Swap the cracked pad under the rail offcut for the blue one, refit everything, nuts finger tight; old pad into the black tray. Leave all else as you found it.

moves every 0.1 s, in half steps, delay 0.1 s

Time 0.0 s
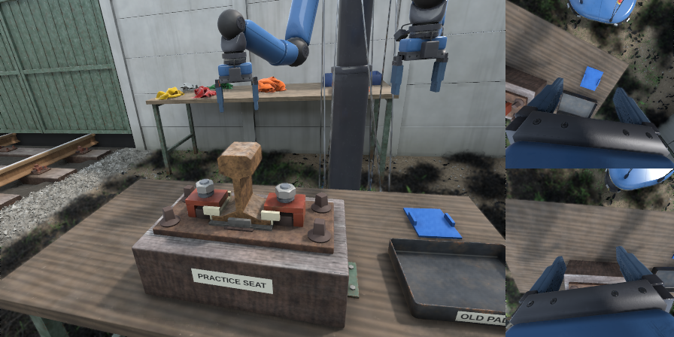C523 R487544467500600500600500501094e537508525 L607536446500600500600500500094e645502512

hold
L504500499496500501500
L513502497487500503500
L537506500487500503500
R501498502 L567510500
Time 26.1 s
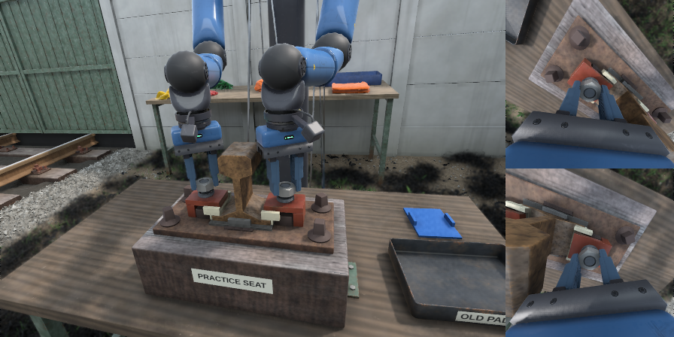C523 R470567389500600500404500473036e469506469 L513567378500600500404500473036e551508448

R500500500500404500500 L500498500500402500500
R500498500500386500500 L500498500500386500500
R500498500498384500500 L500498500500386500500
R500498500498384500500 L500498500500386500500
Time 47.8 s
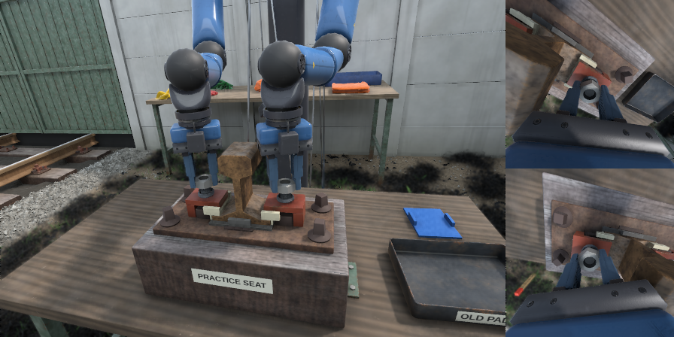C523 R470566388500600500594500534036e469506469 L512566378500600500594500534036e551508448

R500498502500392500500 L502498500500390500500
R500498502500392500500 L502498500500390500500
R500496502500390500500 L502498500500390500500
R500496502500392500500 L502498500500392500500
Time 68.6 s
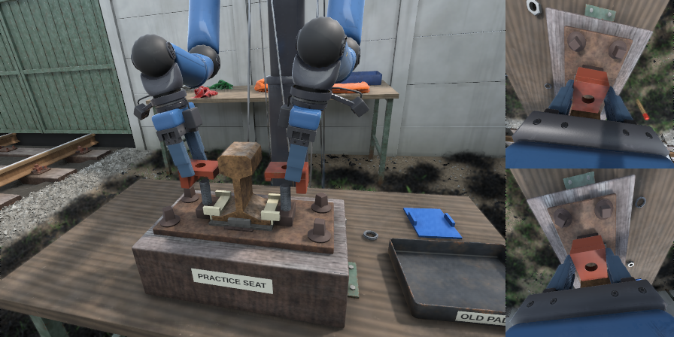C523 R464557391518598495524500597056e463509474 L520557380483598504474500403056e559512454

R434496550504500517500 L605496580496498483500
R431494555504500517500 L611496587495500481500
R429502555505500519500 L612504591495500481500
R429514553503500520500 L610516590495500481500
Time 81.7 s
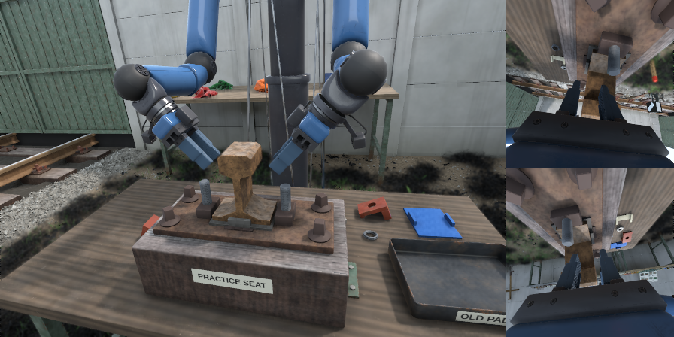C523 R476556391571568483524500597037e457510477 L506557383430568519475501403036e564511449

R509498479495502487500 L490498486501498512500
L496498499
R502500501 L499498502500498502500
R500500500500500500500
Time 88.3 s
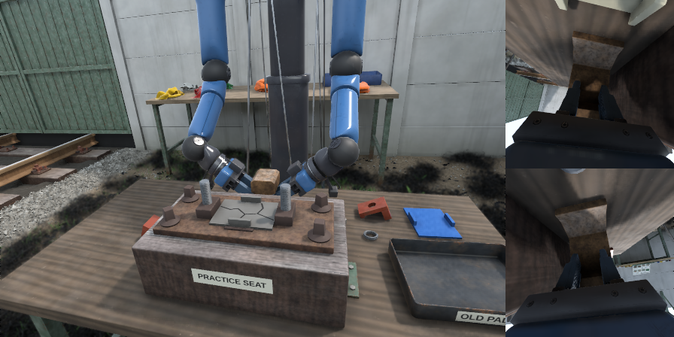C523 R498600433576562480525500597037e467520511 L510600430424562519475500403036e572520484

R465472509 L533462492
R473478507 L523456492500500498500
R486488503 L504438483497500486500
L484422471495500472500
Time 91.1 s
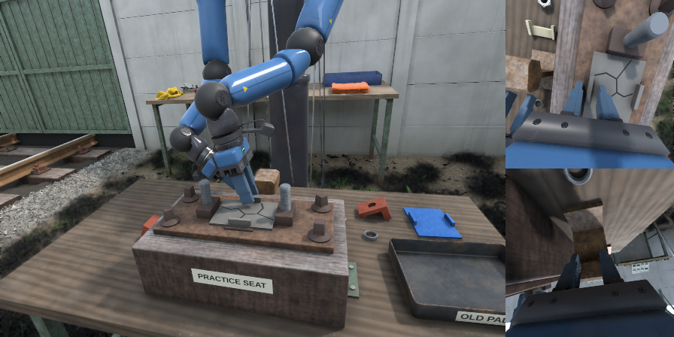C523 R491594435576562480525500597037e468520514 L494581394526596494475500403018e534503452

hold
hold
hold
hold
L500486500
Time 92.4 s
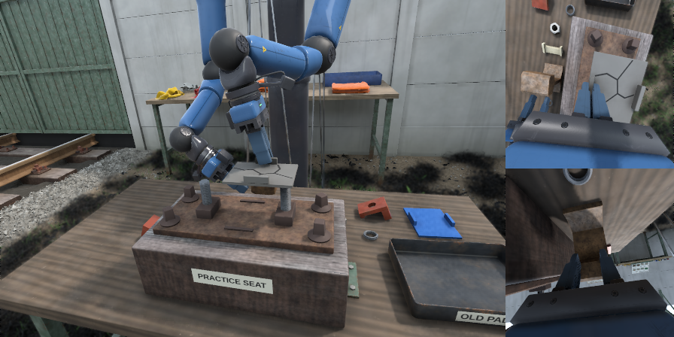C523 R491594435576562480525500597037e468521514 L515557391525597494476500403007e547511457

L637500477
L635506478500498500500
L633516478500498498500
L625544480500496498500
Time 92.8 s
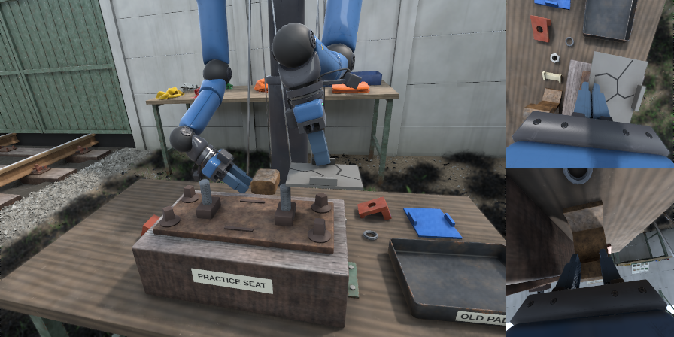C523 R491594435576562480525500597037e468520514 L541559386525597494478500402007e560515461

L619570480
L610588480
L607594481498498499500
L605596483
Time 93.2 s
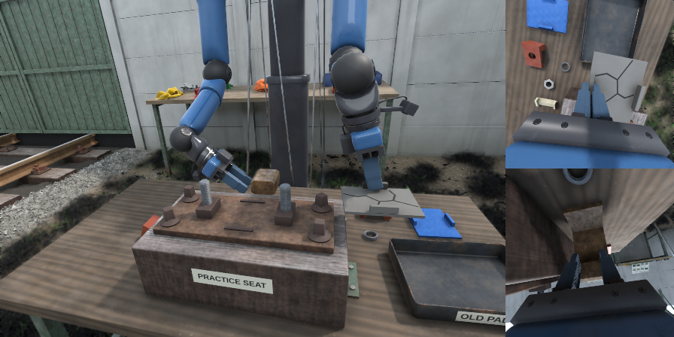C523 R491594435576562480525500597037e468520514 L565576382525597495480500402007e567517463

L603598484500498498500
L603596482500498500500
L596590482498498500500
L571566488
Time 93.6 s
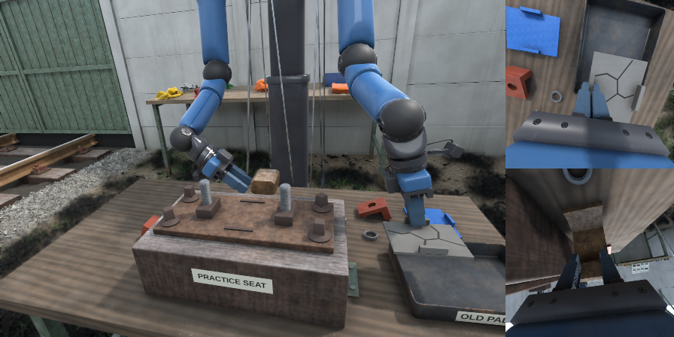C523 R491594435576562480525500597037e468520514 L588597378525597496482500402007e573515456

L542538493
L518516497
hold
hold
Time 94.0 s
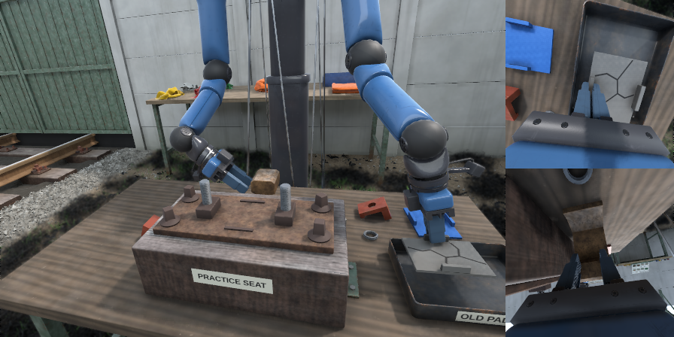C523 R491594435576562480525500597037e468520514 L594603377526597495482500402007e575513453

hold
L503506497
L507516494501498498500
L505530495
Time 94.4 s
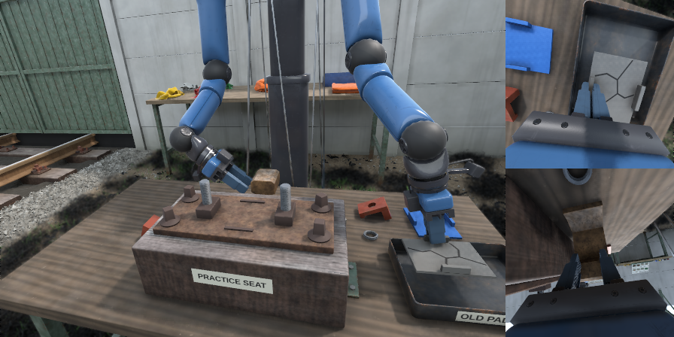C523 R491594435576562480525500597037e468520514 L594604377526596496482500402007e575512451

L501542498
L500548500
L500544500
L500532500
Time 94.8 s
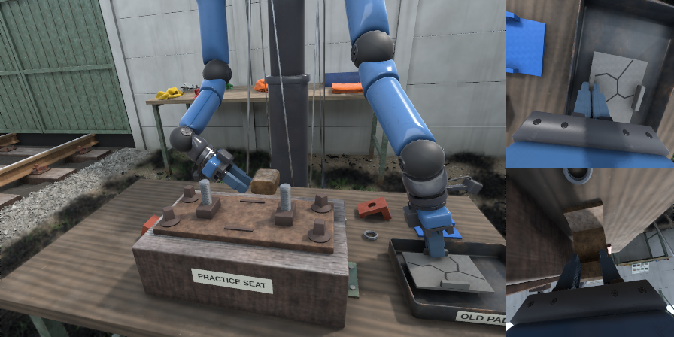C523 R491594435576562480525500597037e468521514 L594614377527596496483501402007e575506440

L500518500498500500521
L498508500e501488481
Le501494487
L500502502e500496494
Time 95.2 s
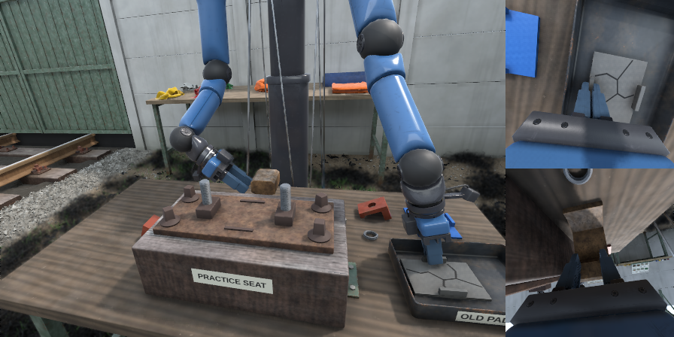C523 R491594435576562480525500597037e468520514 L594617377527596495483500401018e576502434

Le501500498
hold
hold
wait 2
L500488500
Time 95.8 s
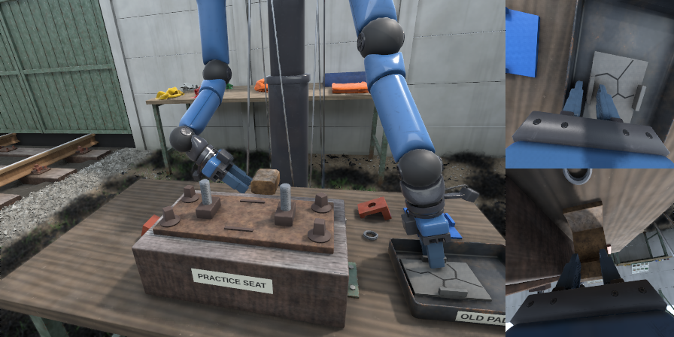C523 R491594435576562480525500597037e468521514 L594617376527596495483500402028e576502434

L500472500
L502454510500494502500
L504440517501484504500
L509456543502458508500
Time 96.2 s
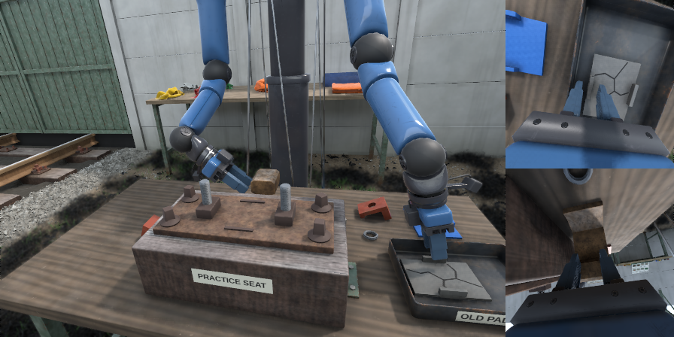C523 R491594435576562480525500597037e468521514 L595608378525597497488500401028e575512449

L513482569501430510500
L517502584497412513500
L519506590496404516500
L519506592491402515500
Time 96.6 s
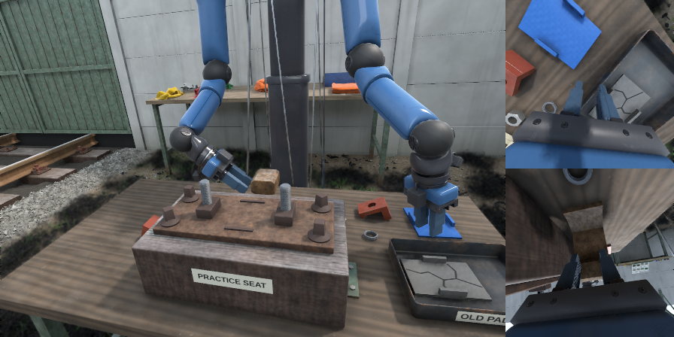C523 R491594435576562480525500597037e468521514 L598606395514599508548500412028e577517463

L519506590489402513500
L518506586488406511500
L518506578487412507500
L512504555490436502500
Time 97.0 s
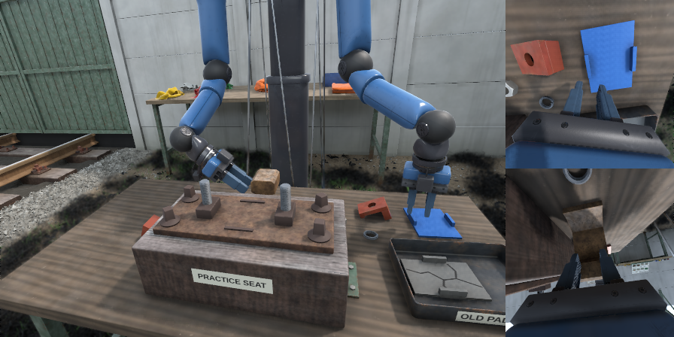C523 R491594435576562480525500597037e468521514 L602607414501600503594500465028e575520482

L507502529496464501500
L505502511498484500500
L501502506500494500500
L500500502500498500500
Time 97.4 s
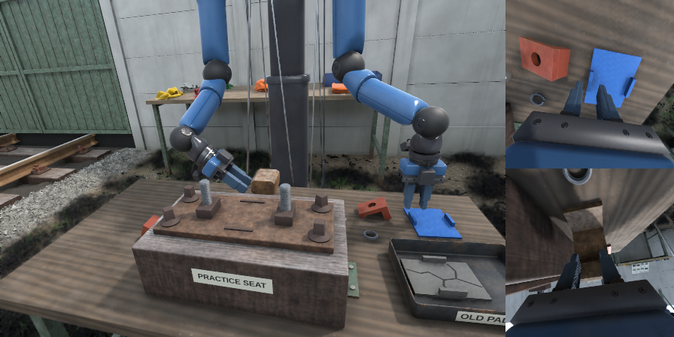C523 R491594435576562480525500597037e468521514 L603608418500600501598500482028e574521486

hold
hold
hold
hold
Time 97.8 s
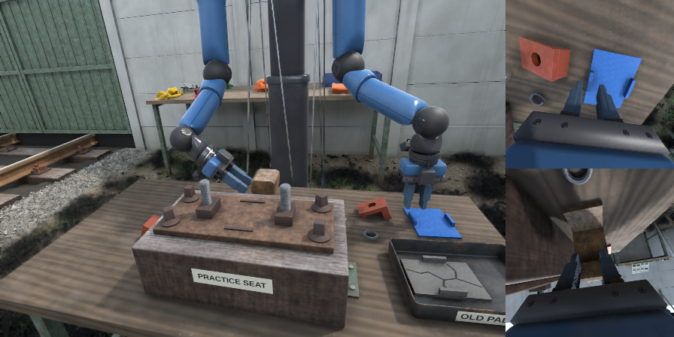C523 R491594435576562480525500597037e468521514 L603608418500600500598500483028e574521486

L500508498
L501520498
L502536500
L500544500
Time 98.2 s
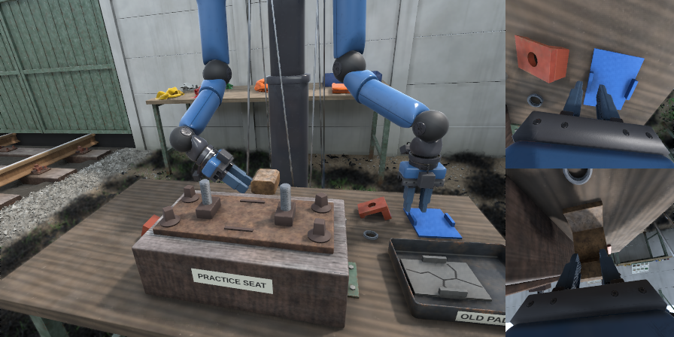C523 R491594435576562480525500597037e468521514 L604612418500600501598500483028e575520484

L500536500
L500522500500500498472
L500512500
L500504500
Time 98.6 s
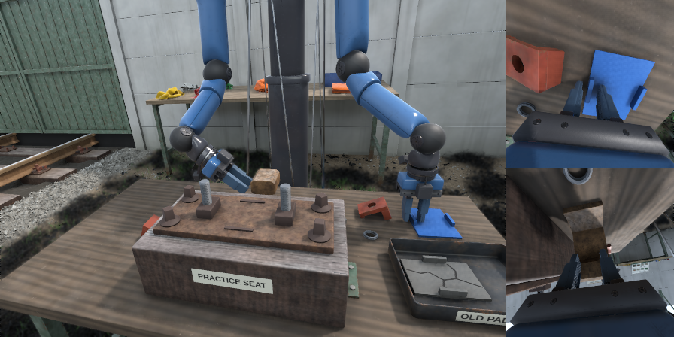C523 R491594435576562480525500597037e468521514 L604618418500600500598500483028e576520482

hold
hold
hold
hold
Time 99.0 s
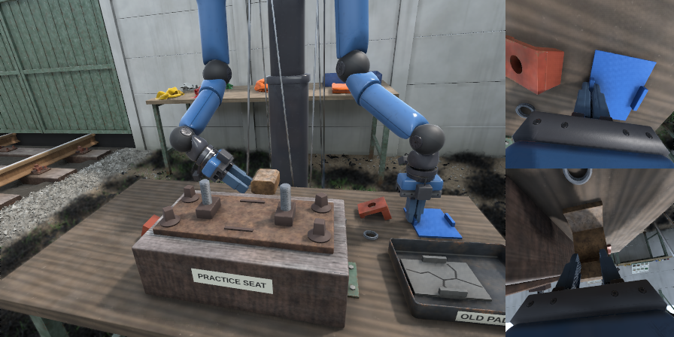C523 R491594435576562480525500597037e468521514 L604618418500600500598500483007e576520482

hold
L500488500
L498468499
L485434498498506500500
L467404494498514500500
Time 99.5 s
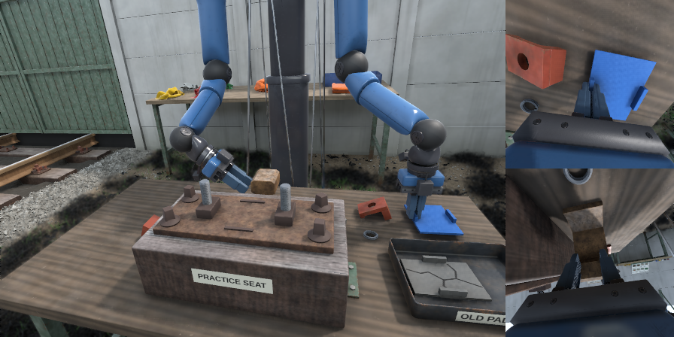C523 R491594435576562480525500597037e468521514 L602611417500600500598500481007e574521486

L439394487498528500500
L411394482498540500500
L395400477498544500500
L392402474498546500500
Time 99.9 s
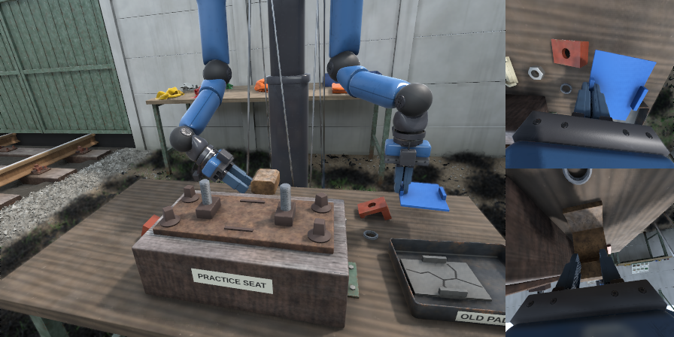C523 R491594435576562480525500597037e468521514 L582585413501600498588498452007e572521493

L392404474498548500500
L391404476499548502500
L386406475499548502500
L382414474499550502500
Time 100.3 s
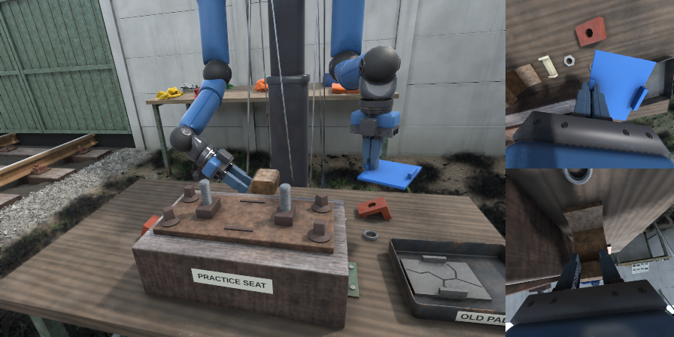C523 R491594435576562480525500597037e468521514 L561567409500600496569498428007e573521489

L373440473497554503500
L365468471497558503500
L360486470497560503500
L360494468497560505500
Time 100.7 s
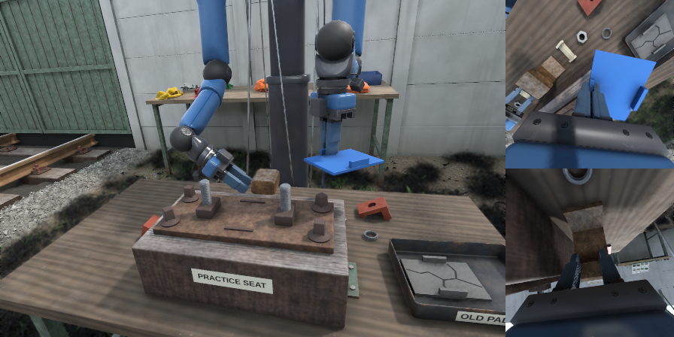C523 R491594435576562480525500597037e468521514 L529558402496600495528496404007e567520476

L360498470497560505500
L361500472497558505500
L369504474499554504500
L387512477499548504500
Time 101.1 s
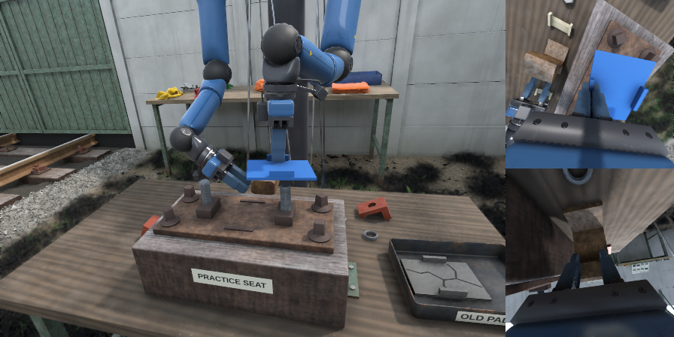C523 R491594435576562480525500597037e468521514 L504559397492600497491496401007e554515463

L426542484499532502500
L465570492499514502500
L489564499499506502500
L498542500
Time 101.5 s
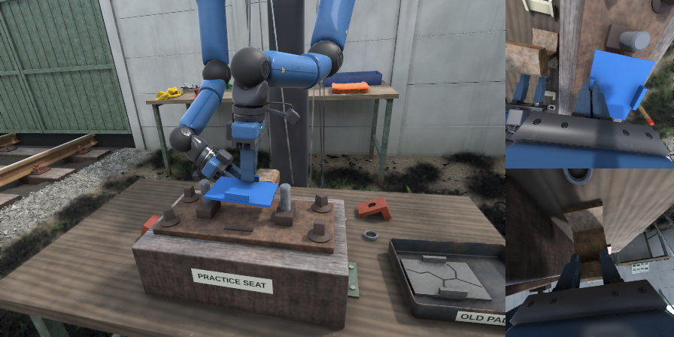C523 R491594435576562480525500597037e468521514 L493571394491600498476496403007e549512459

L500522500
L500508500
hold
L500500500
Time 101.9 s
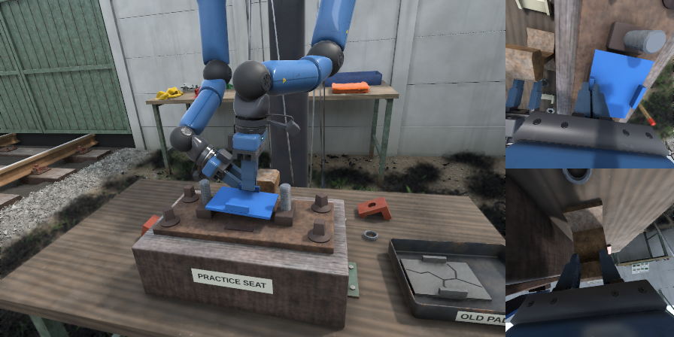C523 R491594435576562480525500597037e468521514 L493574395490600498475495403007e549512459

hold
hold
L502504500498498500500
L503510497
L506510499
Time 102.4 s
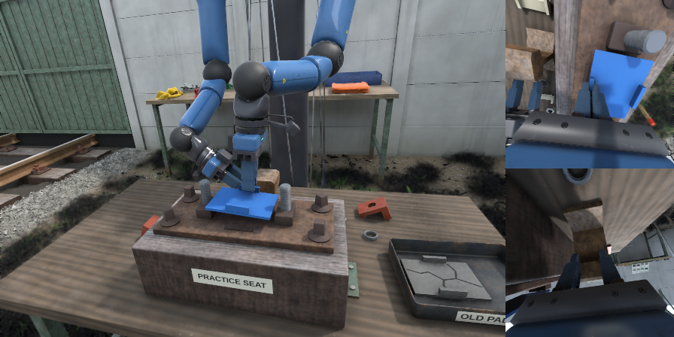C523 R491594435576562480525500597037e468521514 L494574394490599497476495403007e549512459

L508506498
L506510499498500499500
L504516499
L500520500496498491500
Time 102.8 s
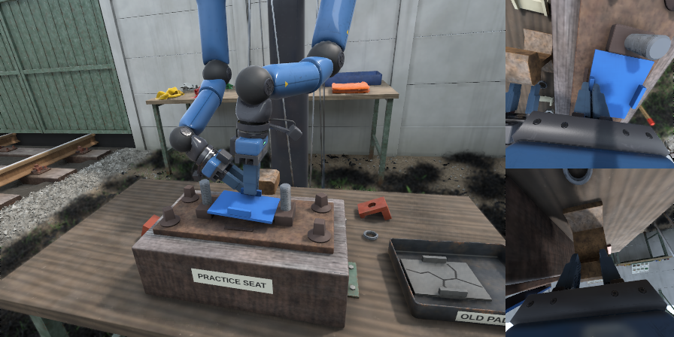C523 R491594435576562480525500597037e468521514 L494577394491599496476494403007e549512459

L498520500496498485500
L499514502497500488500
L501506504
L501500504506500499500
